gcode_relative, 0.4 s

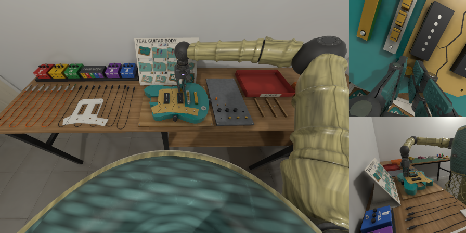R 735 41 87, 0 0 -100, -25 97 0, 15. Base. Head 7 55. Camera 122 8 636, 57 7 -82, 12 -99 0

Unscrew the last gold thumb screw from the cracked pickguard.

G91 G1 X0.0 Y-0.1 Z5.6 A0.0 B0.1 C-44.7 S14.8
